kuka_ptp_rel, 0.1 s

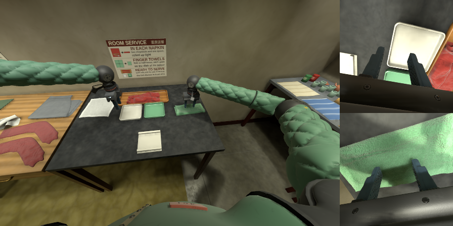R joints 64 47 -74 102 72 -90 53, 770 -241 841, 0 0 -100, 0 100 0, 55. L joints 107 51 -119 113 94 -71 -31, 716 251 952, 0 0 -100, 100 -1 0, 43. Torso joints 681. Base. Head -7 46. Camera 144 -10 1440, 68 -8 -72, -12 -99 0

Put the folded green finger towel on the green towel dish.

R: PTP_REL {A1 0.14, A2 -0.04, A3 -0.79, A4 -0.22, A5 -0.06, A6 0.70, A7 0.07}
